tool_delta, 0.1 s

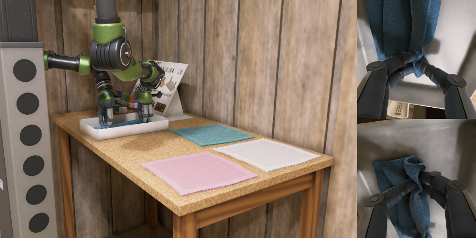R -150 338 1426, -4 100 7, 56 8 -82, 1, tips 0 -9 142, 12 9 145, -12 10 145. L -291 335 1330, -6 99 9, 56 11 -82, 0, tips 0 6 142, 12 -9 145, -12 -8 145. Base. Camera 1167, 0 22 97, 100 -1 0

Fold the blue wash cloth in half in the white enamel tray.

R500500498500500500499t500508496i500493497m500493497 L500500498500500500500t500491496i500509497m500508497 B500500500
